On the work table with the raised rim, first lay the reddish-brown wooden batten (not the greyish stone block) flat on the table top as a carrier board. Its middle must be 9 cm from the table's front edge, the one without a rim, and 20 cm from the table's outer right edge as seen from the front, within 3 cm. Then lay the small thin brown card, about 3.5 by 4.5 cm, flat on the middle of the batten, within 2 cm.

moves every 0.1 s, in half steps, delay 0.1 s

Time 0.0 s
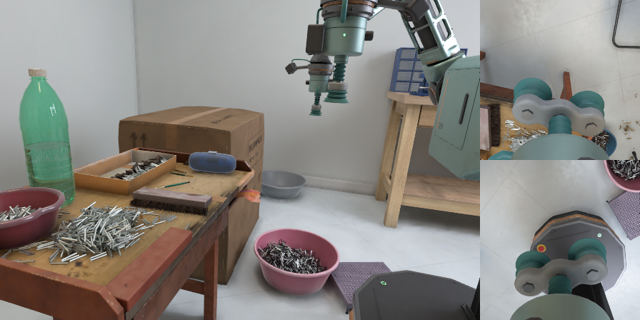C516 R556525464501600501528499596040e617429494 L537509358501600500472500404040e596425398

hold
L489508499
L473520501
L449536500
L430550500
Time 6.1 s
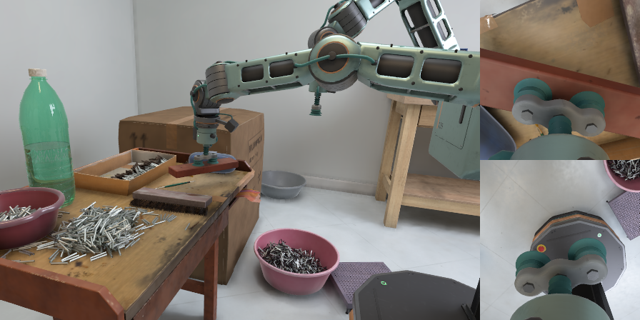C516 R556525465501600501528499596040e616429494 L482565455499600502421500439000e550497413

L499530511
hold
L500500500
hold
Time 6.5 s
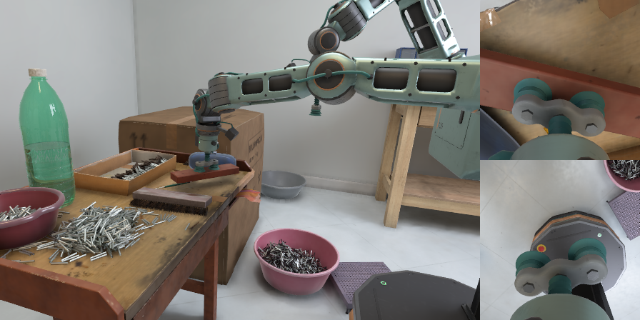C516 R556525464501600501528499596040e616429494 L482569456498600502420500440000e551501414

L500502500
L500516500
L500532500
L500536500
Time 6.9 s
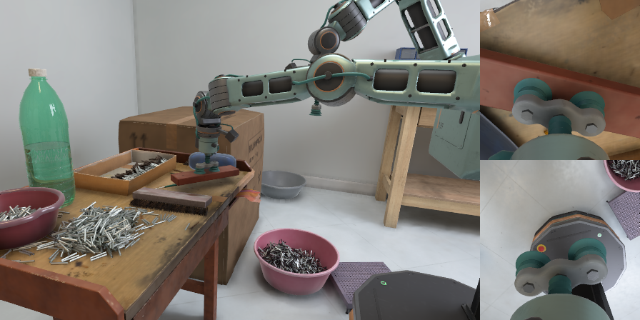C516 R556525465501600501528499596040e616429494 L482573456498600502420500440000e551503414

L500528500
L500512500
hold
hold
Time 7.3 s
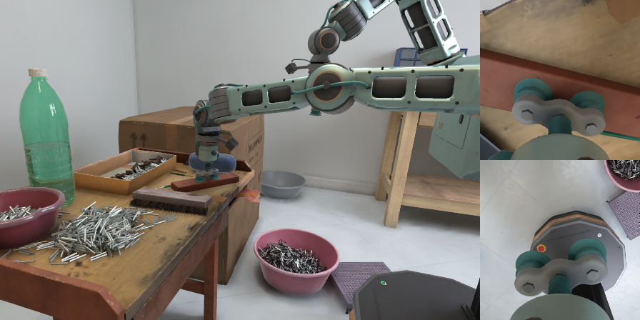C516 R556525465501600501528499596040e616429494 L483576456499600502420500440000e551506414

hold
L498502501500500500530
hold
hold
hold
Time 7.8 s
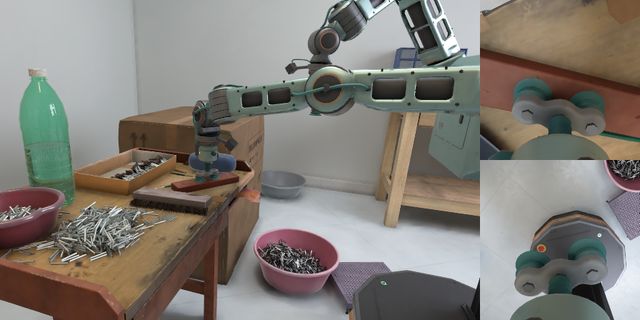C516 R556525464501600501528499596040e616429494 L482576456499600502420501440040e550507413

hold
hold
L502488499
L501466497
L512454485498502501500
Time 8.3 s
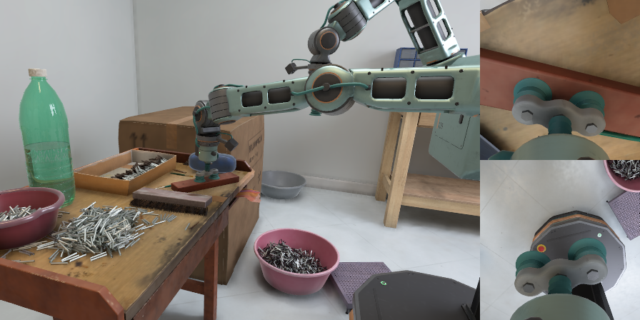C516 R556526464501600501528499596040e616429494 L482575456499600502420500440040e551503414

L532456462
L549466439497502499500
L558484422499500496500
L554506427499500496500
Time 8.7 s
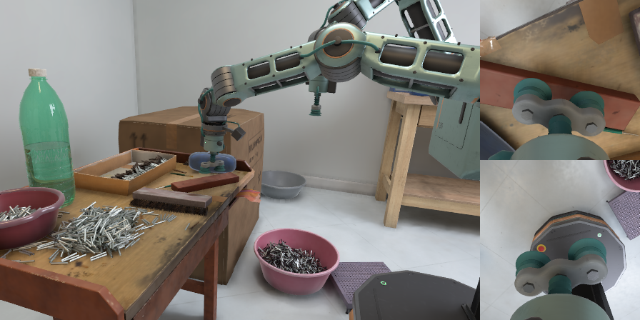C516 R556525465501600501528499596040e616429494 L490566447498600501419499441040e557480419

L537524447
L520528472
L507518489
hold
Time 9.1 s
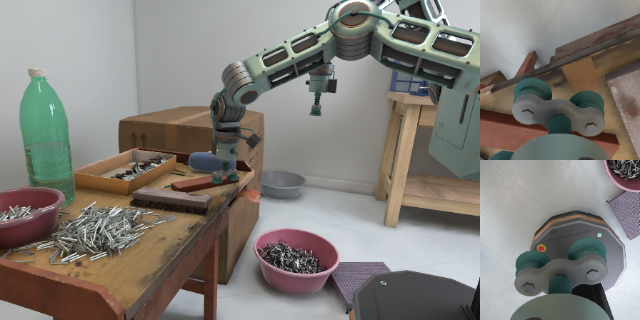C516 R556526464501600501528499596040e616429494 L496570437500600501419500441040e560476421

hold
hold
L500516500
L499532498
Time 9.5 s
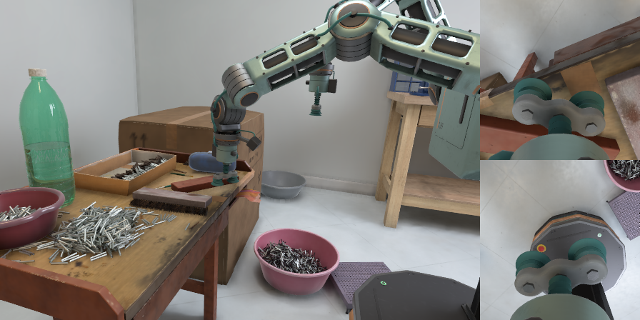C516 R556525464501600501528499596040e616429494 L496572437500600500419500441040e560477421

L499542498
L499542498
L500534500
L500524500
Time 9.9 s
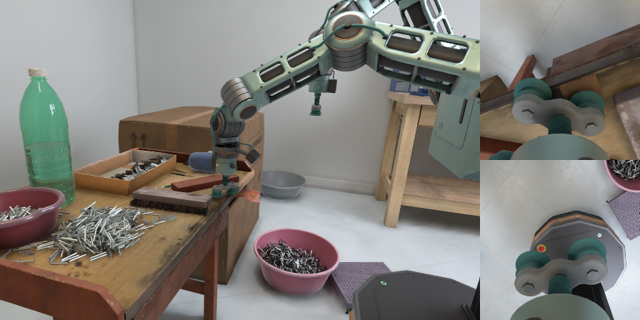C516 R556525465501600501528499596040e616429494 L496580436500600500419500441040e558483422

hold
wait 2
L500502500
L500502500500500500460
hold
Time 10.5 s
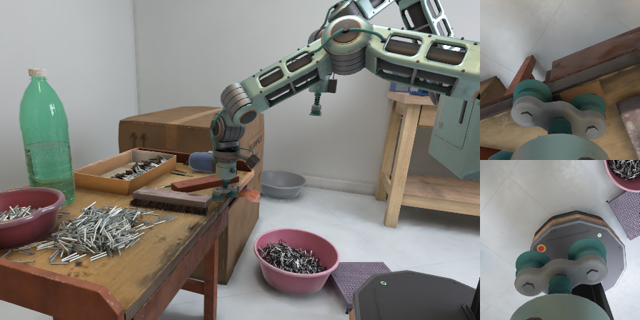C516 R556525465501600501528499596040e616429494 L496581436500600500419500441040e558483422

hold
hold
hold
hold
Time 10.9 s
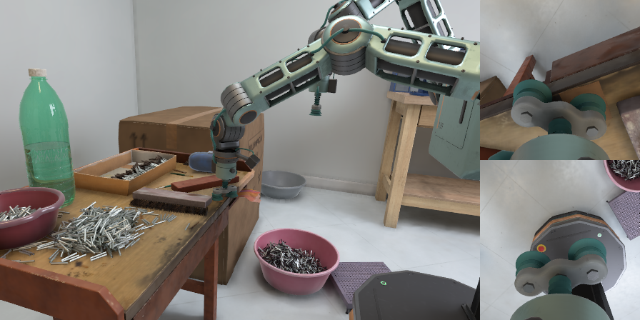C516 R556525464501600501528499596040e616429494 L496581436500600500419500441000e558483422

hold
hold
hold
hold
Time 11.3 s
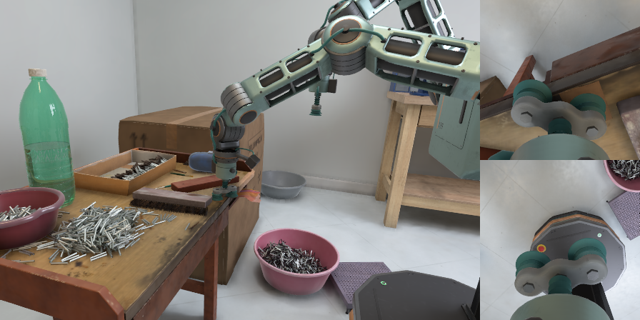C516 R556525465501600501528499596040e616429494 L496581436500600500419500441000e558483422

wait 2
L500500500
L500496500
L500488500
L500470500
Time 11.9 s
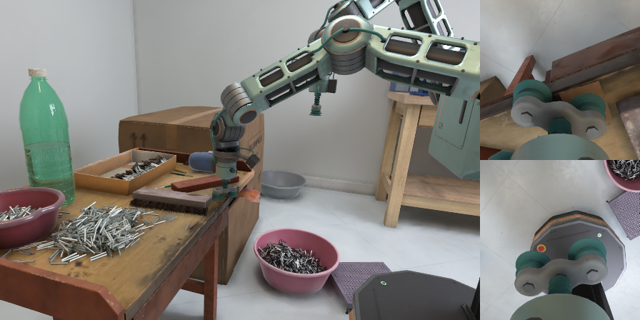C516 R556526464501600501528499596040e616429494 L496581436500600500419500441000e558483422

L501452502500498500500
L497436511499492498500
L491434522501484497500
L482458535502474499500
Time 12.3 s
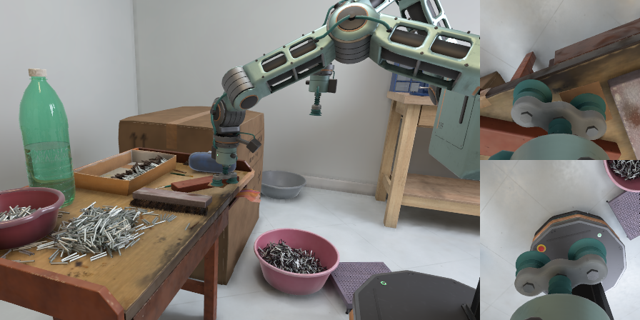C516 R556525465501600501528499596040e616429494 L495569439500600500423500436000e560476420

L477486544502466499500
L476500548504464499500
L474500549504464501500
L476500548504464501500
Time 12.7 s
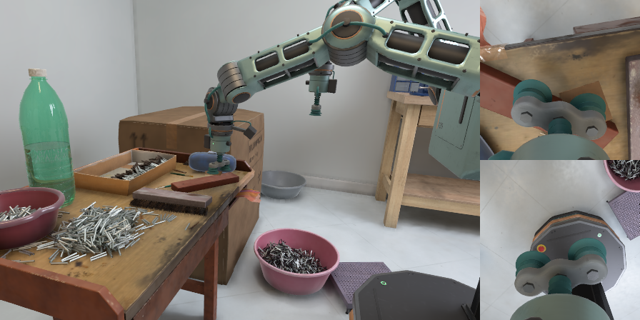C516 R556526465501600501528499596040e616429494 L490567449500600501442501419000e556481417

L476502548504464501500
L474502549503464501500
L477504546503466501500
L484512535503474501500e492572501
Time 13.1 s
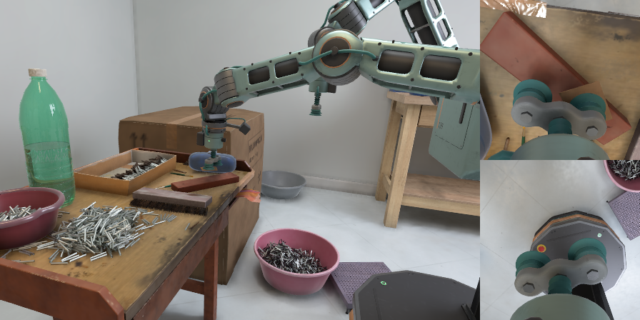C516 R556526465501600501528499596040e616429494 L485567459499600502465502407000e553494417

L489520523503484501500e492568503
L493516511502492499500
L497506503
hold
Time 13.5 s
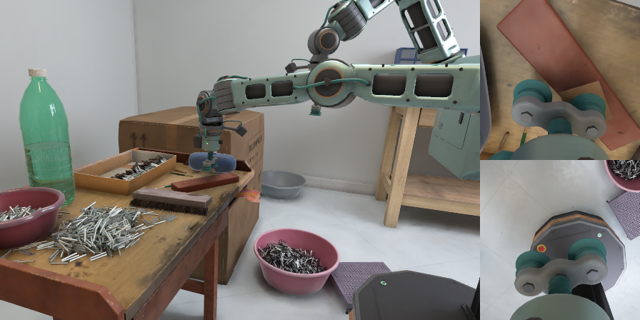C516 R556525464501600501528499596040e617429494 L484570462499600503472503404000e552504416

hold
L498514501503500501500
L496528499
L496532499503500501500
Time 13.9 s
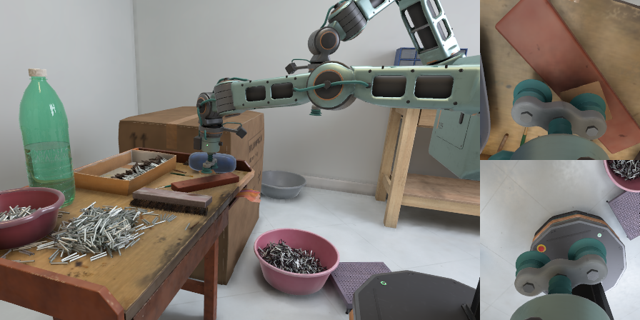C516 R556525465501600501528499596040e617429494 L483573462498600504472503404000e552506416

L498524501
L498512501503500501500
hold
L500502500500500500500
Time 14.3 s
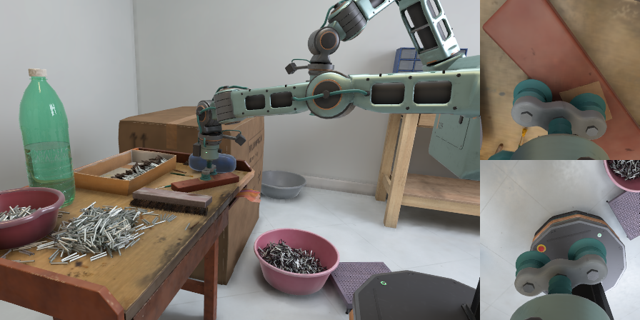C516 R556525465501600501528499596040e617429494 L483576462498600505472504404000e552509416

hold
hold
L500500500502500499530
hold
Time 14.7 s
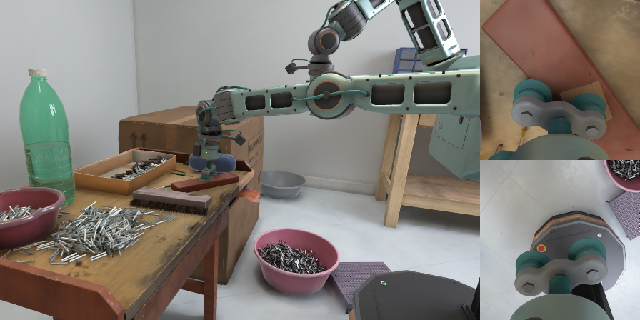C516 R556525465501600501528499596040e616429494 L483576462498600504472504404000e552509416

hold
hold
hold
Le501488504
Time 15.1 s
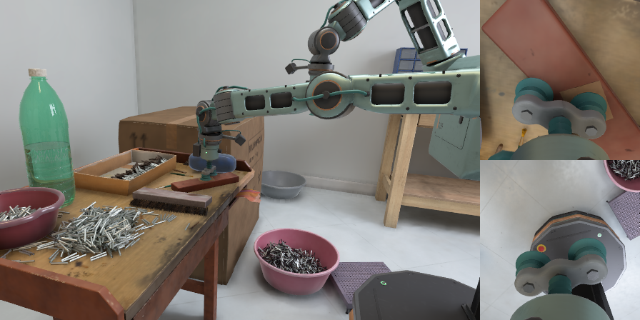C516 R556525464501600501528499596040e617429494 L483576462498600505472504404040e552509416

L499500503e506480506
Le509482514
L501500502
hold
